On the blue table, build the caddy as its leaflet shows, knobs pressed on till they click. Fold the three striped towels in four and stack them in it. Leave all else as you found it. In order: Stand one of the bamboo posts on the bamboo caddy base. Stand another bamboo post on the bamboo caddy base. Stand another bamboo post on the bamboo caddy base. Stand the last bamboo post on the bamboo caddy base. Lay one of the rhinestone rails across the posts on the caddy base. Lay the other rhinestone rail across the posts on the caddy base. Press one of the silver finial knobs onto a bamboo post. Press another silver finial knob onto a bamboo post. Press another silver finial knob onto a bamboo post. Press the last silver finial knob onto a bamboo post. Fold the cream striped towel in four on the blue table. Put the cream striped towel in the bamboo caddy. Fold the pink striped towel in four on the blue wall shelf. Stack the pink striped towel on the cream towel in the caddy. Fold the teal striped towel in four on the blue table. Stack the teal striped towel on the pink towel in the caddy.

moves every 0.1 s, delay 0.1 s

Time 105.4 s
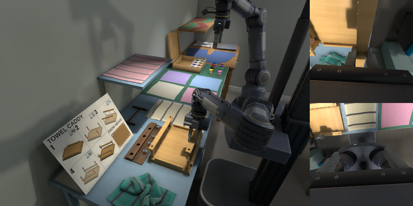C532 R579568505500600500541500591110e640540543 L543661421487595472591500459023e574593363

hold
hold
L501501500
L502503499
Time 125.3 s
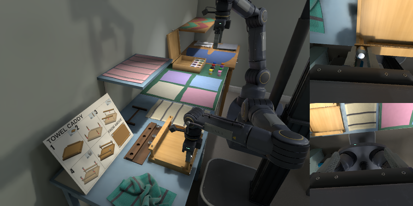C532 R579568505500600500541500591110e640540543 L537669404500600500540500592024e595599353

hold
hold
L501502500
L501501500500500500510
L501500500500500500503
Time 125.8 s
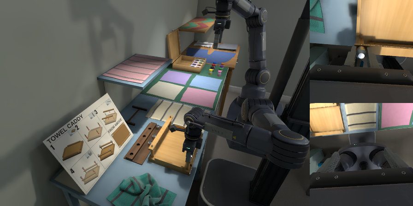C532 R579568505500600500541500591110e640540543 L537669405500600500540500592024e595599353

L502499500500500500515
hold
L501499501
hold
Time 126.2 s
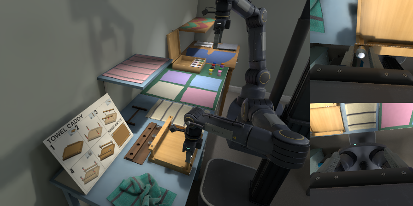C532 R579568505500600500541500591110e640540543 L538669404500600500540500592034e595599353

hold
hold
L501499500500500500505
hold
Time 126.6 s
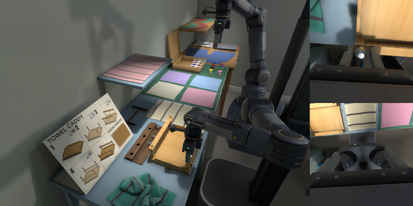C532 R579568505500600500541500591110e640540543 L538669405500600500540500592039e595599353

L501498500
L502491501
L502483501
L501480501
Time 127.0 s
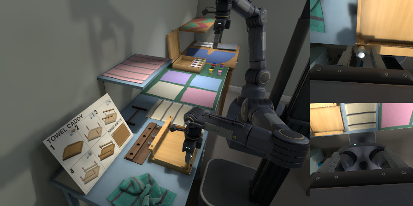C532 R579568505500600500541500591110e640540543 L538668405500600500540500592044e595598353

L501482500e503494501
L501489500
hold
hold
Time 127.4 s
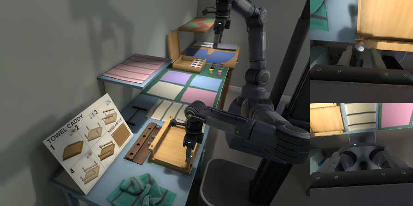C532 R579568505500600500541500591110e640540543 L538661405500600500540500592044e597595354

L501499501
L500499502
L494498506
L487497512
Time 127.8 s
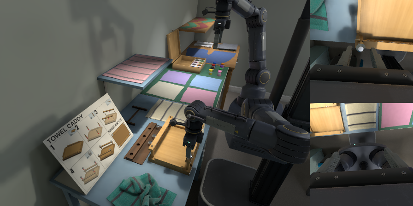C532 R579568505500600500541500591110e640540543 L537661405500600500540500592044e596595354

L480496519
L476497523e466502512
L474499526e463507513
L472500527
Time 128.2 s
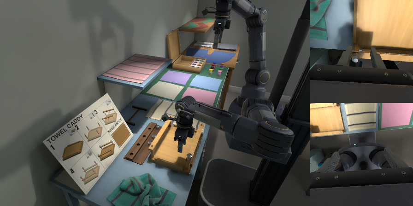C532 R579568505500600500541500591110e640540543 L528660413500600500540500592044e585595358

L470501530
L469502531e460507523
L468502533e459512526
L468503533e463511527
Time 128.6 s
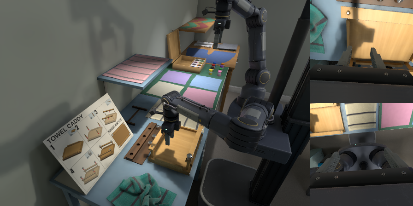C532 R579568505500600500541500591110e640540543 L514661426500600500540500592044e568597366

L469504532e466510529
L471504531e469510529
L475505526e475509526
L478506523e480508523
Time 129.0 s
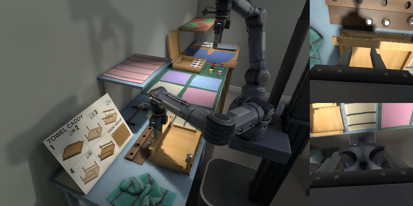C532 R579568505500600500541500591110e640540543 L500663439500600500540500592044e552602378

L482509519e483511520
L487512514
L490518511
L492523509
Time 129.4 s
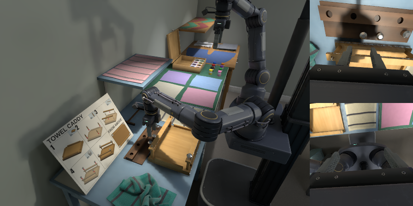C532 R579568505500600500541500591110e640540543 L493668446500600500540500592044e545606387

L496525506
L499525503e497517501
L501525501
L501525500
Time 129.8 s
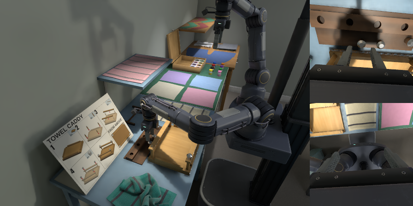C532 R579568505500600500541500591110e640540543 L491679448500600500540500592044e542612389

L501525500
L501522500
L501516500e499511501
L502510500e498510502
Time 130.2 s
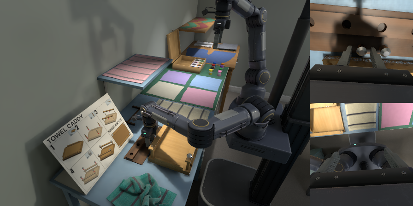C532 R579568505500600500541500591110e640540543 L491690448500600500540500592044e541617390

L501504501
hold
hold
hold
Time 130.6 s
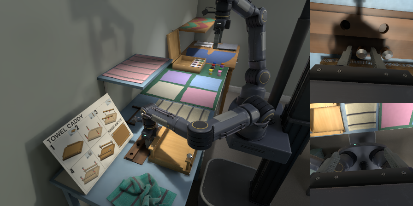C532 R579568505500600500541500591110e640540543 L491692448500600500540500592044e541620390

L501499500500500500460
L501499500500500500460
L501499500500500500460
L501499501500500500462
hold
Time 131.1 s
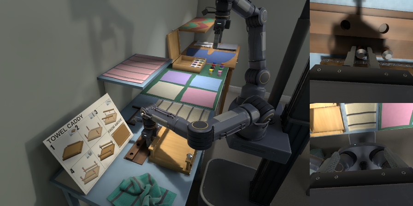C532 R579568505500600500541500591110e640540543 L491692448500600500540500592025e541620390

hold
L502499500
hold
L501499500
hold
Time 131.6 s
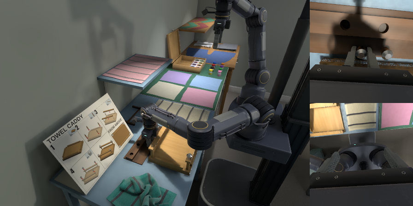C532 R579568505500600500541500591110e640540543 L491692448500600500540500592024e541620390

hold
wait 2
L501492500
L501485500
L501475501
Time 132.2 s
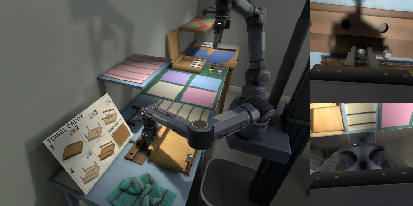C532 R579568505500600500541500591110e640540543 L491690448500600500540500592024e541619390

L501468501e501485500
L501463501e501484501
L502463500e503482499
L506464500e504481498
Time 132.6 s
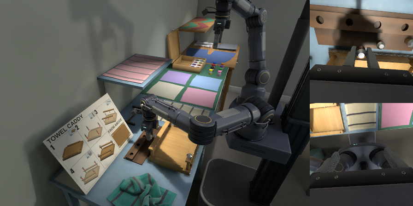C532 R579568505500600500541500591110e640540543 L491676448500600500540500592024e542613389

L512467501e505481497
L521473501e508485492
L528481502
L532490504
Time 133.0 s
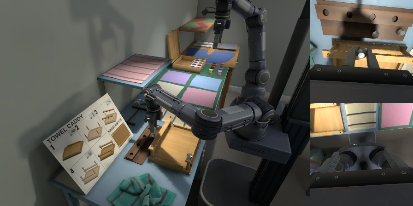C532 R579568505500600500541500591110e640540543 L497664448499600500540500592024e545605387

L536495507
L541498509e508494491
L544499509e508494492
L547499511e507494494
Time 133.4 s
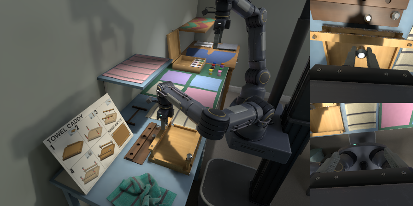C532 R579568505500600500541500591110e640540543 L513662451499600500540500592024e549601383

L548499512e505494496
L548498512e503493499
L549499512e502491502
L547499513e500492503
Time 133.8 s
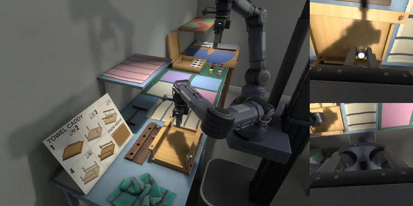C532 R579568505500600500541500591110e640540543 L533662456499600500540501592024e551597381

L544499512e497495507
L539499511e496495508
L534499509e496494509
L530500508e495495510
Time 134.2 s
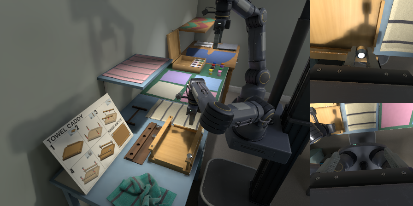C532 R579568505500600500541500591110e640540543 L550662461500600500540500592024e551594383

L525502506e494498509
L522504506
L519506505
L515506504
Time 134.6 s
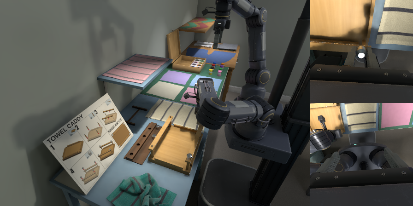C532 R579568505500600500541500591110e640540543 L560664464500600500540500592024e548593388

L511504502
L506502501
hold
hold
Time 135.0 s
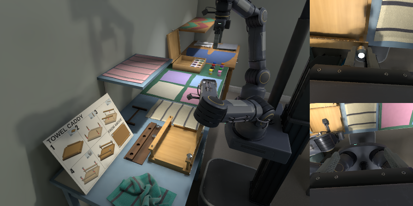C532 R579568505500600500541500591110e640540543 L564666465500600500540500592024e547593390

hold
hold
hold
L500500501
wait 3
L501500500
L502501500
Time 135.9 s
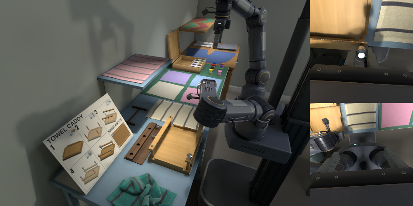C532 R579568505500600500541500591110e640540543 L564666465500600500540500592024e547593390

L502502500
L501503500
L501504500
L501504500
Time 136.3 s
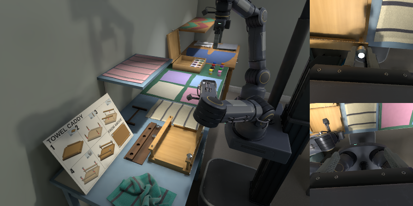C532 R579568505500600500541500591110e640540543 L564667465500600500540500592024e546593390

L501504500
L501503500
L501503500
hold
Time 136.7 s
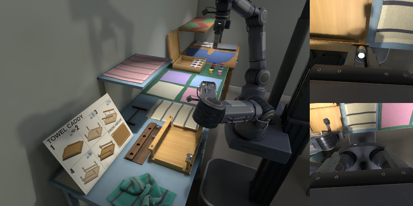C532 R579568505500600500541500591110e640540543 L564669465500600500540500592024e546594391

hold
L501501500
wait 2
L501502500
L501503500e498506501
L501505500
L501507500
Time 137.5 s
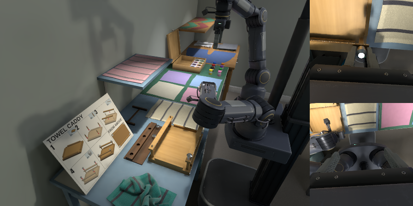C532 R579568505500600500541500591110e640540543 L564669465500600500540500592024e545595391

L501510499
L501512499
L501512499
L501513499
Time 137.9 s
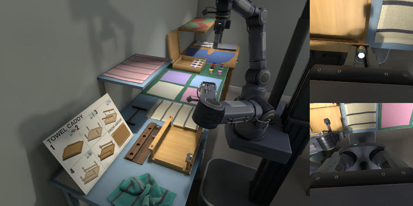C532 R579568505500600500541500591110e640540543 L564669465500600500540500592024e545595391

hold
hold
L500512499
L500510499
L501508499
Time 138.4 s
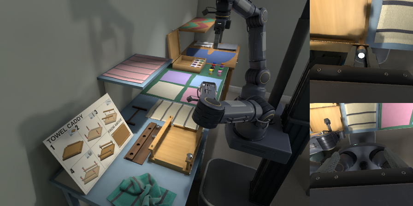C532 R579568505500600500541500591110e640540543 L564669465499600500540500592024e545595391

L501505498
L501502499
L501499499
L501497499
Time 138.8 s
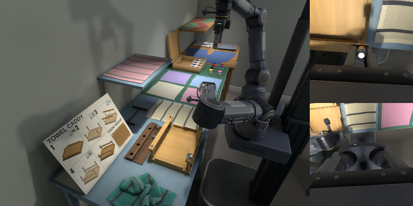C532 R579568505500600500541500591110e640540543 L564669465500600500540500592024e546595391

L501497500
L501497500
hold
hold
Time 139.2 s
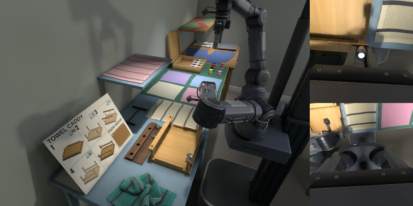C532 R579568505500600500541500591110e640540543 L564669465500600500540500592024e546594391

hold
L501501500
L501502500
L501503500
L501504500e497506502
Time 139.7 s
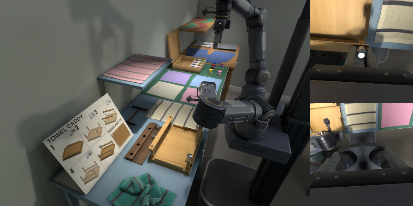C532 R579568505500600500541500591110e640540543 L564669465500600500540500592024e546594391

L501503500
L501504500
hold
hold
L501503500
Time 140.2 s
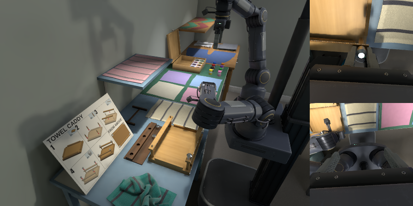C532 R579568505500600500541500591110e640540543 L564669465500600500540500592024e545595391

L501502500500500500510
L501501500500500500503
L501501499500500500515
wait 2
L501499501
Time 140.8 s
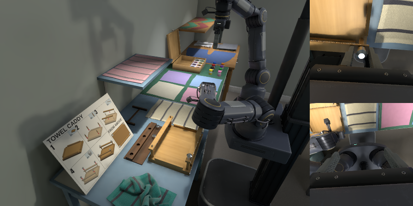C532 R579568505500600500541500591110e640540543 L564670465500600500540500592034e545595391

L501499501500500500505
hold
L501498500
L501491500
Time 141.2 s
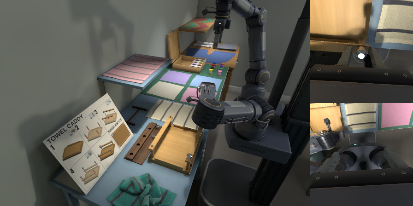C532 R579568505500600500541500591110e640540543 L564670465500600500540500592044e545595391

L501483500
L501480500
L501483500e505493498
L501489500e502498499
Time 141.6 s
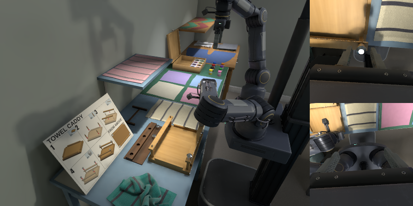C532 R579568505500600500541500591110e640540543 L564664465500600500540500592044e547591390

hold
hold
hold
L492499499
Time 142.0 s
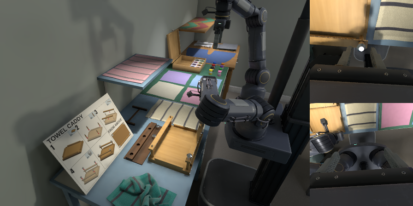C532 R579568505500600500541500591110e640540543 L564661465500600500540500592044e548591390

L481498498
L472497498
L466497498e501509494
L462499498
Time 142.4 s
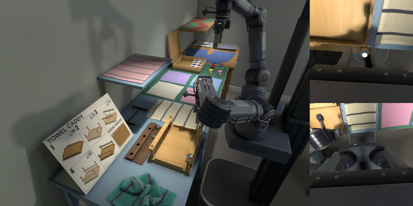C532 R579568505500600500541500591110e640540543 L557661464500600500540500592044e549591387

L461500498
L458501498e497508500
L455502498e494511503
L453503499500500501500e492511506
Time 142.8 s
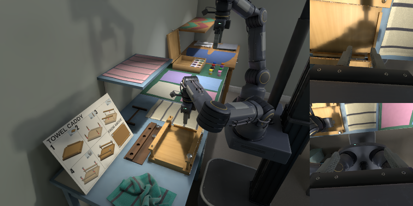C532 R579568505500600500541500591110e640540543 L539661463501600500540500592044e549595386

L452503499e491510508
L454503499e491510510
L457504500e491510510
L461505500e490511512
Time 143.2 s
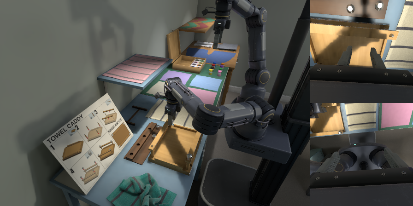C532 R579568505500600500541500591110e640540543 L519662462500600500540500592044e545600389

L465506500
L473508500
L478510500
L482516500
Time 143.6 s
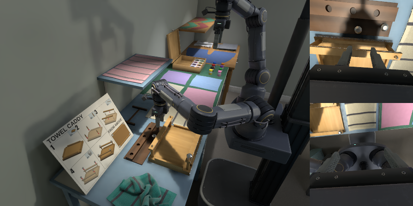C532 R579568505500600500541500591110e640540543 L503666462500600500540500592044e541604394

L485523501e493517508
L491525501e495519504
L497526500
L500526500
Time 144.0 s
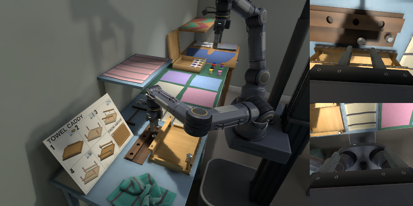C532 R579568505500600500541500591110e640540543 L496675462500600500540500592044e539610396

L501526500
L501525500
L501523500e498515502
L501518501e499513501
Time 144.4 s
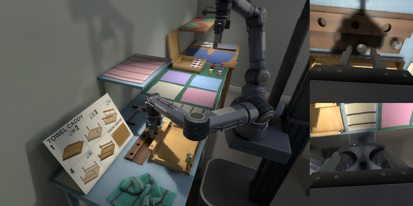C532 R579568505500600500541500591110e640540543 L496686461500600500540500592044e538615397

L501511500e499510501
L501505500e500506500
Le500502500
hold
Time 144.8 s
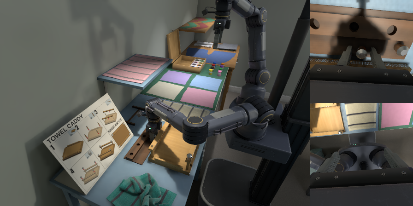C532 R579568505500600500541500591110e640540543 L496692461500600500540500592044e538620397

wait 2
L501499501500500500460
L501499501500500500460
L501499500500500500460
hold
